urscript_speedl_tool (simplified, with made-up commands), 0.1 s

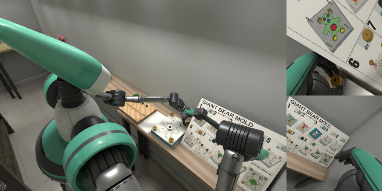R 248 440 259, 0 100 0, 83 0 55, 96, tips 15 -12 123, 21 106 124, 4 106 125, -13 107 122, -28 104 102. L 255 742 686, -1 100 0, -98 -1 -17, 26, tips 16 -28 125, 24 -68 126, 6 -68 125, -10 -40 63, -21 -39 57. Base. Camera 810, -2 60 80, 100 3 0

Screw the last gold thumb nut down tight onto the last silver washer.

right: speedl(in_tool([0.000, 0.000, 0.000, 0.00, 0.00, 0.00]), a=5)
right: rq_move(0)
right: set_thumb([0.000, 0.000, 0.000])
right: set_index([0.000, 0.000, 0.000])
right: set_middle([0.000, 0.000, 0.000])
right: set_ring([0.000, 0.000, 0.000])
right: set_little([0.000, 0.000, 0.000])
left: speedl(in_tool([0.003, -0.005, -0.001, 0.09, -0.02, -1.37]), a=5)
left: rq_move(202)
left: set_thumb([0.005, -0.055, -0.019])
left: set_index([0.000, 0.024, -0.010])
left: set_middle([0.000, 0.025, -0.009])
left: set_ring([0.000, 0.001, -0.012])
left: set_little([0.000, 0.000, 0.000])
set_base([0.000, 0.000, 0.00])
